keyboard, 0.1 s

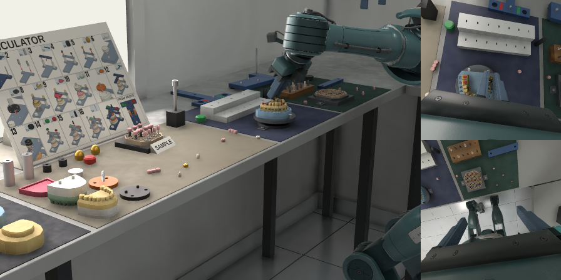R 473 262 2058, 0 100 0, 61 0 79, 110. L 172 476 1834, -38 84 38, 70 0 72, 10. Base. Camera 553, 0 31 95, 100 0 0

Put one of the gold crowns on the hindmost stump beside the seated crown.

L> f1 x1
